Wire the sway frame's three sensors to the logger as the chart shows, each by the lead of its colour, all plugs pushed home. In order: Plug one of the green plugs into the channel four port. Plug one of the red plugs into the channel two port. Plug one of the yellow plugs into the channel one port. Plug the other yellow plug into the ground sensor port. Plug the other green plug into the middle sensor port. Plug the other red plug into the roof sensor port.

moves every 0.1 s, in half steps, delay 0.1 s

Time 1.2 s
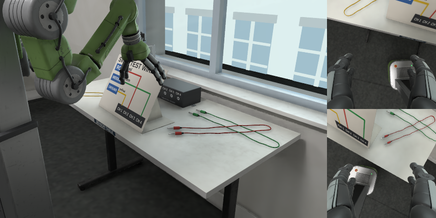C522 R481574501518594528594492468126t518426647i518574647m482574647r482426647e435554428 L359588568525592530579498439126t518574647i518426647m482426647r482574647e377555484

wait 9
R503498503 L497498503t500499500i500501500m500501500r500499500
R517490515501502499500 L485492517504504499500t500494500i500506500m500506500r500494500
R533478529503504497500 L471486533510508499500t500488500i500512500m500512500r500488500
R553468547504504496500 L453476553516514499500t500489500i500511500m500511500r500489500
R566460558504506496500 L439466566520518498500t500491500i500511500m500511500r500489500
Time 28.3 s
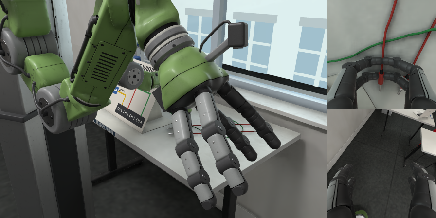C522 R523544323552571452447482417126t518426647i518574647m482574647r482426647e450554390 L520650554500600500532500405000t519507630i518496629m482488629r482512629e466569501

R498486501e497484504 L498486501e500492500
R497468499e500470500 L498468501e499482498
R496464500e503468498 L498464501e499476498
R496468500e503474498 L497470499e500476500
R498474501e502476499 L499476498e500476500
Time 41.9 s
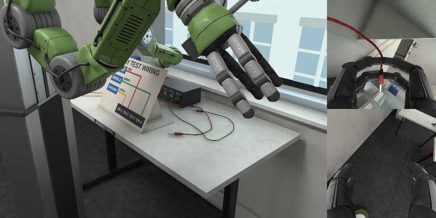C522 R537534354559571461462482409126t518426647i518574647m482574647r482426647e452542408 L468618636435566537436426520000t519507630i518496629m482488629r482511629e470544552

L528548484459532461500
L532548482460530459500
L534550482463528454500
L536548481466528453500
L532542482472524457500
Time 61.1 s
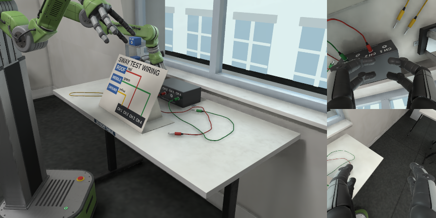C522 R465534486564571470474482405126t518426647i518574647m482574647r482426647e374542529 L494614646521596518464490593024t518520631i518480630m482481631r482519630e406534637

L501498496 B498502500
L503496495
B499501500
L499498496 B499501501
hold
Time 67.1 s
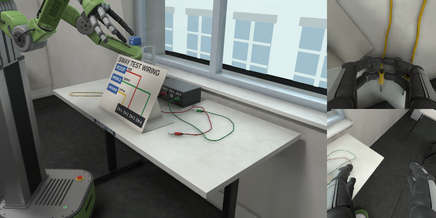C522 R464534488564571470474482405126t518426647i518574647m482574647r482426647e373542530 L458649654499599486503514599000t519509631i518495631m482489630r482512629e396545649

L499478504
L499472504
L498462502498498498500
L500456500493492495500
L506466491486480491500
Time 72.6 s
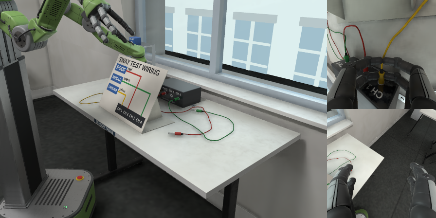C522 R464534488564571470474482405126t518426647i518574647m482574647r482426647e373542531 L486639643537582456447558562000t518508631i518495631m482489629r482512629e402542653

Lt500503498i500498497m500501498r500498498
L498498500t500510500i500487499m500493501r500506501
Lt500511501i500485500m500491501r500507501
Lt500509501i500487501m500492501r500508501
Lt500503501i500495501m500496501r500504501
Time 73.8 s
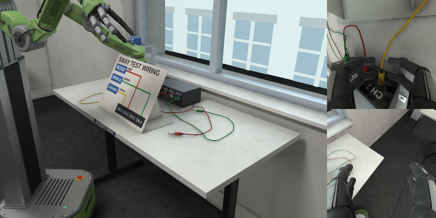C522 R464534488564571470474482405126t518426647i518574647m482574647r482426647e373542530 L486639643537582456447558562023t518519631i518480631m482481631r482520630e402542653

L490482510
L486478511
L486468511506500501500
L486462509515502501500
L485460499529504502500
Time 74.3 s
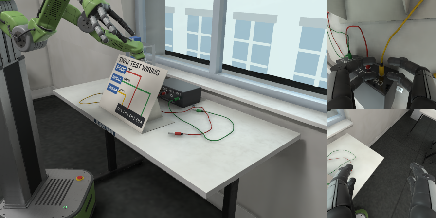C522 R464534488564571470474482405126t518426647i518574647m482574647r482426647e373542530 L483632646537584461447554565023t518519631i518480631m482481631r482520630e394542651

L488460490544506505500
L491466486555512507500
L491476486559518510500
L487488495558524515500
L481498506553530518500
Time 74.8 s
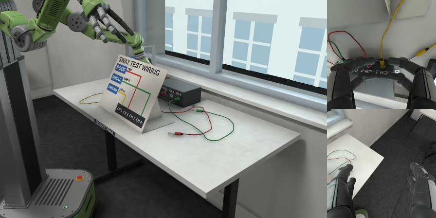C522 R464534488564571470474482405126t518426647i518574647m482574647r482426647e373542530 L479625645528596501456512589023t518519631i518480631m482481631r482520630e389540641

L469512527539540523500
L455526548526548527500
L444536567512552528500
L442538575500552529500
L447536570493546524500
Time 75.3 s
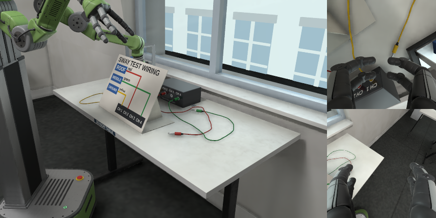C522 R464534488564571470475482405126t518426647i518574647m482574647r482426647e373542530 L467632659510599513499487599023t518519631i518480631m482481631r482520630e390541643

L455530558491538516500
L464524544494528511500
L475516530497520507500
L484506513499512504500
L495500503
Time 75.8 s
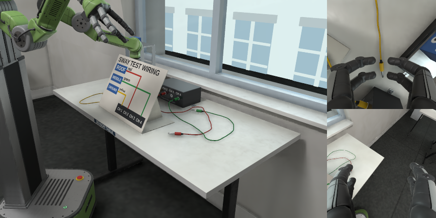C522 R464534488564571470475482405126t518426647i518574647m482574647r482426647e373542530 L459638670502600506525494597023t518519631i518480631m482481631r482520630e390542649

hold
hold
L498522500
L498542500
L498544502
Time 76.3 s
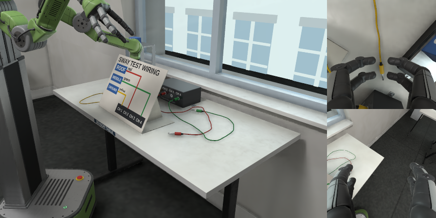C522 R464534488564571470474482405126t518426647i518574647m482574647r482426647e373542530 L459643670501600506525494597023t518519631i518480631m482481631r482520630e393543649

L500536502502502498500
L498526500
L494518499500500500500r500501501
L492512500
Lr500503502
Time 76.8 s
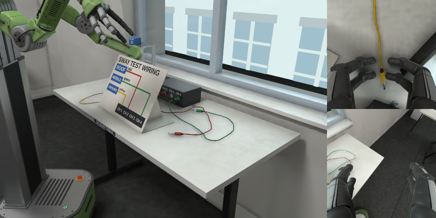C522 R464534487564571470474482405126t518426647i518574647m482574647r482426647e373542530 L459649670502600507526492596023t518519631i518480631m482481631r482517629e396544650

Lr500504502
Lt500497500i500503500m500503500r500500502
Lt500495500i500505500m500505500r500497501
Lt500495500i500505500m500505500r500497501
Lt500496500i500505500m500505500r500502501
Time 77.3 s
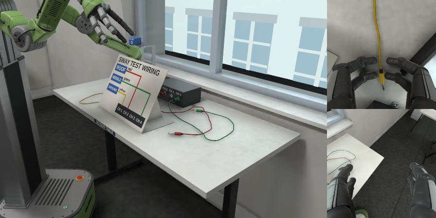C522 R464534488564571470474482405126t518426647i518574647m482574647r482426647e373542530 L459649670502600507526492596016t518516631i518484631m482484631r482514630e396544650

Lt500497500i500505500m500505500
Lt500497500i500505500m500499500
Lt500497500i500505500m500499500
Lt500496500i500505500
Lt500496500i500505500
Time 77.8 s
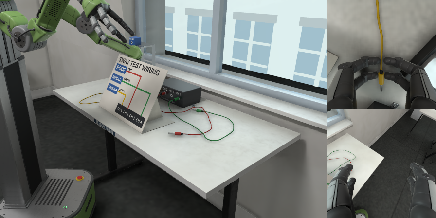C522 R464534488564571470474482405126t518426647i518574647m482574647r482426647e373542530 L459649670502600507526493596002t518510631i518491631m482486631r482514630e396544650

Lt500496500i500505500
Lt500496500i500506500
Lt500495499i500506499
Lt500497497i500506496m500505498r500497499
Lt500492493i500514490m500513493r500488495
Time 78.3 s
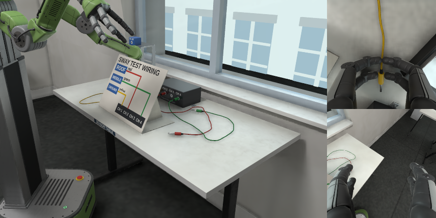C522 R464534488564571470474482405126t518426647i518574647m482574647r482426647e373542530 L459649670502600507526493596000t518508632i518493633m482486631r482514630e396544650

Lt500487489i500521484m500520488r500482490
Lt500486490i500521484m500520488r500482489
Lm500519488
hold
hold
L498494500
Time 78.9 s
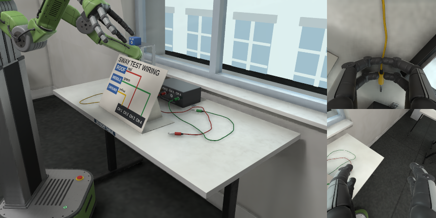C522 R464534488564571470474482405126t518426647i518574647m482574647r482426647e373542530 L459649670502600507526493596000t519507631i518495631m482488630r482512629e396544650

L498486500
L498476500t500488492i500518487m500517490r500484491
L495470497t500492495i500513492m500511494r500490495
L498462490497496496500t500494496i500510494m500508496r500492496
L494458483492490491500t500493495i500512492m500510495r500491495
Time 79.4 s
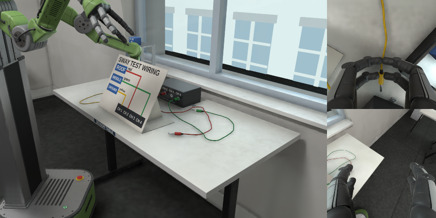C522 R464534488564571470474482405126t518426647i518574647m482574647r482426647e373542531 L459643669503600506525494597000t519508631i518495631m482488630r482512630e391543649

L489468476481480486500t500491494i500514491m500512494r500489494
L482484471471470479500t500490493i500516489m500514492r500487492
L471496479465462477500t500488492i500517488m500515491r500485491
L462504494459458480500t500487491i500519486m500517489r500483490
L450504516456456485500t500486490i500521484m500519488r500482488
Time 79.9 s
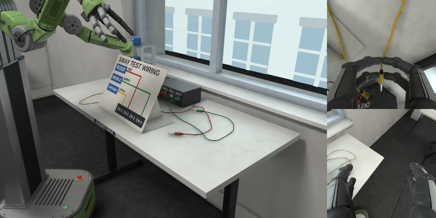C522 R464534488564571470475482405126t518426647i518574647m482574647r482426647e373542530 L453639663521596483496519598000t519507631i518495631m482488630r482512630e376545648

L440500537455456489500
L434494556452456496500t500488492i500519487m500517490r500484491
L432494569453458501500t500487491i500520486m500518489r500482490
L443496571458462505500t500486490i500521484m500519488r500482488
L458498564467468507500
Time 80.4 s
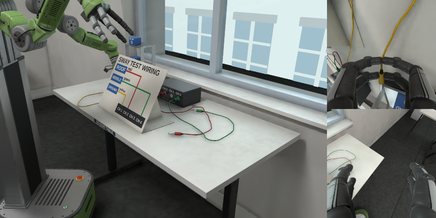C522 R464534488564571470475482405126t518426647i518574647m482574647r482426647e373542530 L437637678537582456461557573000t519507631i518495631m482489630r482512630e371545657

L479504547476476505500
L498508531484484503500t500488492i500519487m500517490r500484490
L503506514492492502500t500489492i500517488m500515491r500485491
L501500504498496500500t500491494i500514490m500513493r500488493
L498498498t500493496i500511493m500509496r500492496
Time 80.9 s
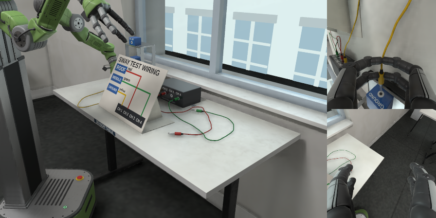C522 R464534488564571470475482405126t518426647i518574647m482574647r482426647e373542530 L436639686542576450451565558000t519507631i518495631m482489630r482512630e374544666

hold
hold
Lm500509495
L502500502
L507500505502502500500
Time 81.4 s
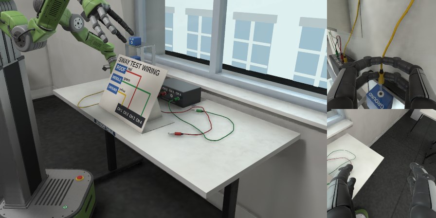C522 R464534488564571470474482405126t518426647i518574647m482574647r482426647e373542530 L436639686542576451451564558000t519507631i518495632m482489630r482512630e374544666

L510500508
L510498510
L510498508
L510498510
L510498510e508504511
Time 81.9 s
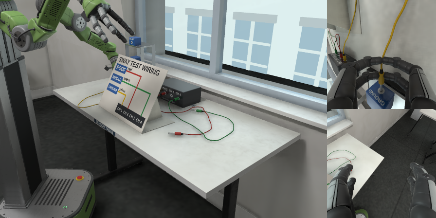C522 R464534488564571470475482405126t518426647i518574647m482574647r482426647e373542530 L439639688541577451451564559000t519507631i518495632m482489630r482512630e377544669

L512498510
L515496511t500492495i500512492m500510495r500490495
L518494517t500491494i500514491m500512494r500488494
L521492522t500490493i500516489m500514492r500486492
L520494520t500488492i500518487m500516490r500485491
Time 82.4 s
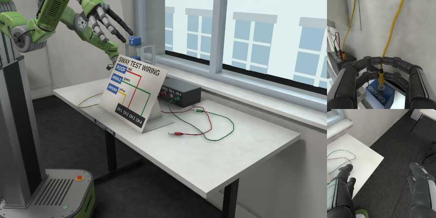C522 R464534488564571470475483405126t518426647i518574647m482574647r482426647e373543530 L442639690541577451451564559000t519507631i518495632m482489630r482512630e380544672

L522494520t500487491i500519486m500518489r500483490
L525494521t500486490i500521484m500519488r500481488
L525494523
hold
hold
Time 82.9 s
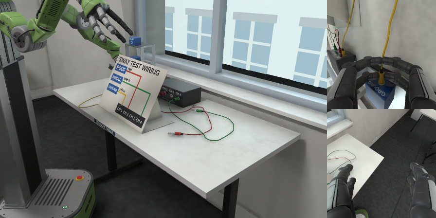C522 R464534488564571470475482405126t518426647i518574647m482574647r482426647e373543530 L444639692541577451451564559000t519507631i518495631m482489630r482512629e382543675

L510494510
hold
L507496507
L502498502
L498498498
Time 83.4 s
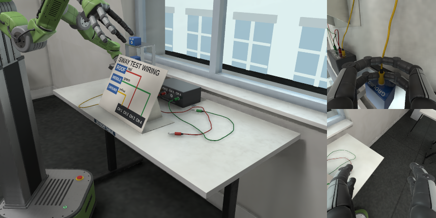C522 R464534488564571470474482405126t518426647i518574647m482574647r482426647e373543530 L444639692541577451451564559000t519507631i518495631m482489630r482512629e381543674

L495498497
L495500495
hold
hold
L498500498
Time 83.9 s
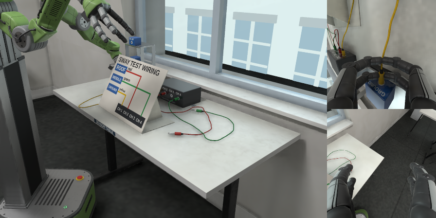C522 R464534488564571470474482405126t518426647i518574647m482574647r482426647e373543530 L444639692542577451451564559000t519507631i518495631m482489630r482512630e381543674

L500500500
Lt500492493i500513489m500513492r500487492
Lt500504497i500498496m500501498r500498498
Lt500512500i500487499m500493501r500506501
Lt500512501i500485500m500491501r500508501
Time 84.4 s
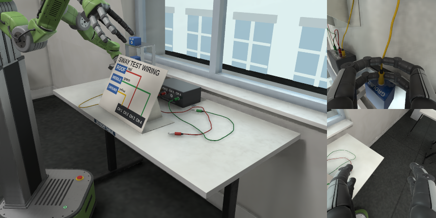C522 R464534488564571470474482405126t518426647i518574647m482574647r482426647e373543530 L444639692542577451451564559004t519512629i518491629m482487629r482513629e381543674

L500498500t500509502i500487502m500492502r500508502
Lt500503500i500495501m500496501r500504501
Lm500499500r500501500
hold
Lm500501500
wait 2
L496494503
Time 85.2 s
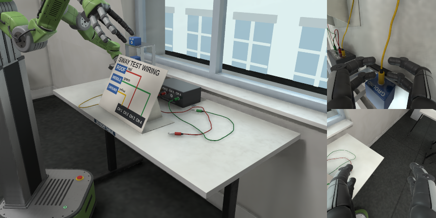C522 R464534488564571470474482405126t518426647i518574647m482574647r482426647e373543530 L444639692541577451451564559024t519520630i518480631m482481631r482520630e381543674

L493488506
L489482508
L486478509
L486468503496496503500
L490460492495492505500e483496477
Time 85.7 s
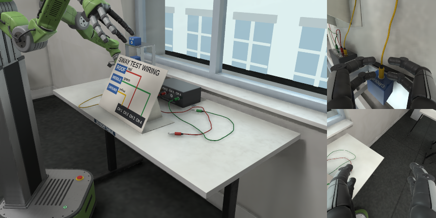C522 R464534488564571470474482405126t518426647i518574647m482574647r482426647e373543530 L442633694541577451450564558024t519520630i518480631m482481631r482520630e379542673

Re498500500 L500452469492486512500e481494459
L510450447488478519500
L522452428487472525500
L532454418485470528500
L542458416486468529500
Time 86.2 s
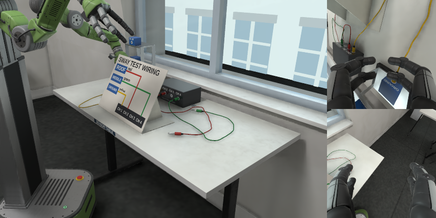C522 R464534488564571470474482405126t518426647i518574647m482574647r482426647e373542530 L445621680537580453427557539024t519520630i518480631m482481631r482520630e374538659

L548464417486466531500
L553468418488466533500
L558474423491466535500
L556482433494470532500
L551486449497476527500e544490495
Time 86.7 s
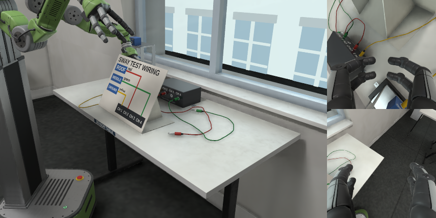C522 R464534488564571470474482405126t518426647i518574647m482574647r482426647e373542530 L458614660526586456407534511024t519520630i518480631m482481631r482520630e378533653

L541490463498482521500e540494498
Re498496500 L530494476499488515500e533500499
L514496487500494508500e518502500
hold
hold
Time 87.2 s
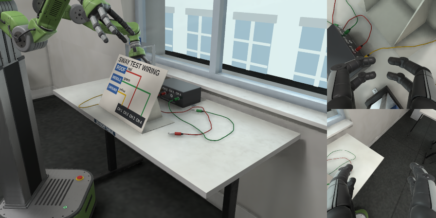C522 R464534488564571470474482405126t518426647i518574647m482574647r482426647e373542530 L466613653518589458402519499024t519520630i518480631m482481631r482520630e387532652

L498496500
hold
B503497501
B509492502
B516486503
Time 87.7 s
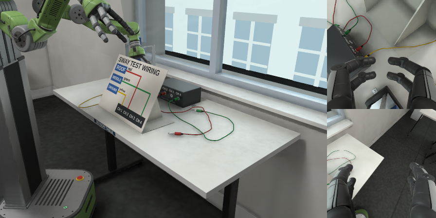C522 R465533488564570470475482405126t518426647i518574647m482574647r482426647e375542529 L467612652519589458402520499024t519520630i518480631m482481631r482520630e388532651

B523481504
B529475505
B535470506
B540466508
B543463509
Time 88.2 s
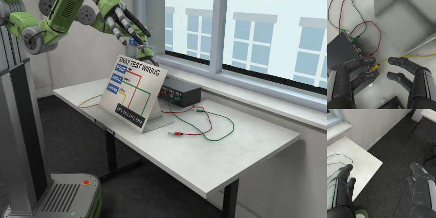C522 R484534475565571471477482404126t518426647i518574647m482574647r482426647e393542515 L483612640520589458402520497024t519520630i518480631m482481631r482520630e403532637

B546460509
B550458509
B552456510
B553455510
B553455510
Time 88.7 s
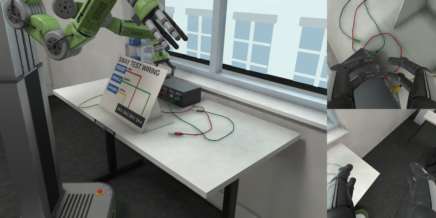C522 R515534456566571474480482404126t518426647i518574647m482574647r482426647e422542493 L507612621521589459402520493024t519520630i518480631m482481631r482520630e428532615

B552456510
B550457509
B548459509
B545462509
B541465508
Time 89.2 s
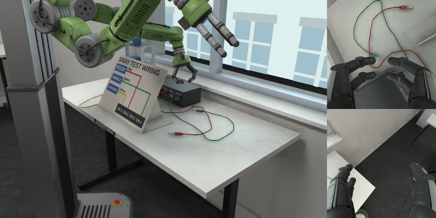C522 R546534439567571476484483403126t518426647i518574647m482574647r482426647e452542473 L533612603522589460403520489024t519520630i518480631m482481631r482520630e453532595

B536469506
B530474505
B525479505
B519484504
B512489502
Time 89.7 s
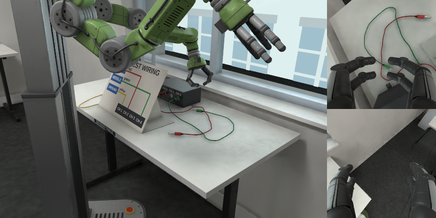C522 R564534429567571478486483403126t518426647i518574647m482574647r482426647e467542462 L547612594523589461403520488024t519520630i518480631m482481631r482520630e467532585

hold
hold
hold
hold
hold
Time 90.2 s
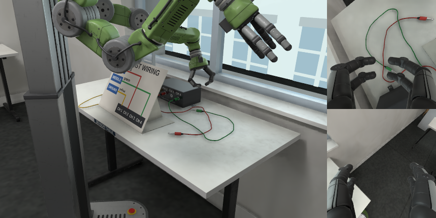C522 R565533429567570477486482403126t518426647i518574647m482574647r482426647e470542460 L548612593523589460403520487024t519520630i518480631m482481631r482520630e470532582

hold
L502500498
hold
hold
hold
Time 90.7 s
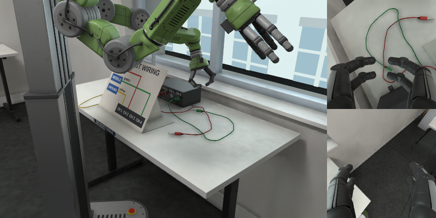C522 R566534428567571477486482403126t518426647i518574647m482574647r482426647e471542460 L549612592523589460403520487024t519520630i518480631m482481631r482520630e470532582

L501516494506498501500
L509540485515496507500
L518562476525496516500
L526576472534498525500
L524574472538498527500
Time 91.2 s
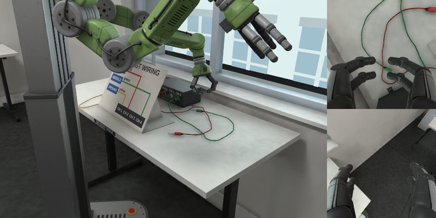C522 R566534429567571477486482403126t518426647i518574647m482574647r482426647e471542460 L552625588513596477401510488024t519520630i518480631m482481631r482520630e477534579

L518562474536496523500
L510544477529494516500
L504528482521496508500
L499514490510498503500
hold
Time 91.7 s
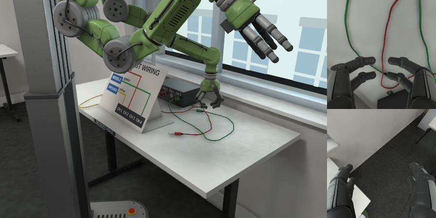C522 R566534428567571477486482403126t518426647i518574647m482574647r482426647e471542460 L555637584500600499401500486024t519520630i518480631m482481631r482520630e489534574

hold
hold
L497526506500498500500
L493550511500496500500
L493552509
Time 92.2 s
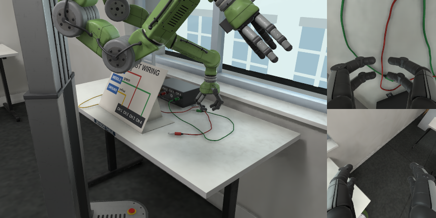C522 R566534428567571477486482403126t518426647i518574647m482574647r482426647e471542460 L554641584500600499401499485024t519520630i518480631m482481631r482520630e491535574

L498540504
L498526500
L496514498
L496506498
Re502498500 Le484526495
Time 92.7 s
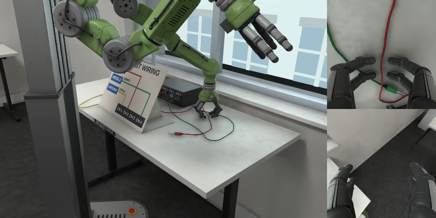C522 R566534428567571477486482403126t518426647i518574647m482574647r482426647e471542460 L554650585500600500401500484023t519520630i518480631m482481630r482520630e496537576

hold
hold
Lm500499500
Lt500497500i500503500m500503500r500498500
Lt500495500i500505500m500505500r500495500
